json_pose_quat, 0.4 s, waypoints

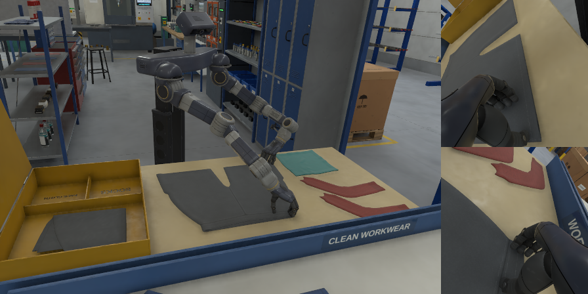R 704 -229 17, 0 0 -100, 82 57 0, 49, tips 15 14 125, 21 79 126, 4 79 125, -12 80 122, -27 82 109. L 466 130 16, 0 0 -100, 42 91 0, 50, tips 15 -14 124, 21 -79 125, 4 -79 125, -12 -80 122, -27 -82 109. Base. Camera 1075 -1331 809, -48 77 -41, 84 55 4
{"right": {"position": [0.704, -0.229, 0.017], "rotation": [0.001, 0.463, 0.886, 0.002], "gripper": 0.049, "thumb": [0.015, 0.014, 0.125], "index": [0.021, 0.079, 0.126], "middle": [0.004, 0.079, 0.125], "ring": [-0.012, 0.080, 0.122], "little": [-0.027, 0.082, 0.109]}, "left": {"position": [0.466, 0.130, 0.016], "rotation": [0.001, -0.214, -0.977, 0.002], "gripper": 0.050, "thumb": [0.015, -0.014, 0.124], "index": [0.021, -0.079, 0.125], "middle": [0.004, -0.079, 0.125], "ring": [-0.012, -0.080, 0.122], "little": [-0.027, -0.082, 0.109]}, "base": [0.000, 0.000, 0.000]}

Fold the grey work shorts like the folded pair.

{"right": {"position": [0.702, -0.230, 0.013], "rotation": [-0.002, 0.463, 0.886, 0.000], "gripper": 0.031, "thumb": [0.016, 0.030, 0.122], "index": [0.021, 0.070, 0.125], "middle": [0.004, 0.075, 0.125], "ring": [-0.012, 0.073, 0.122], "little": [-0.027, 0.075, 0.109]}, "left": {"position": [0.466, 0.128, 0.013], "rotation": [0.001, -0.214, -0.977, -0.001], "gripper": 0.028, "thumb": [0.016, -0.033, 0.121], "index": [0.021, -0.069, 0.124], "middle": [0.004, -0.074, 0.124], "ring": [-0.012, -0.074, 0.122], "little": [-0.027, -0.076, 0.109]}}
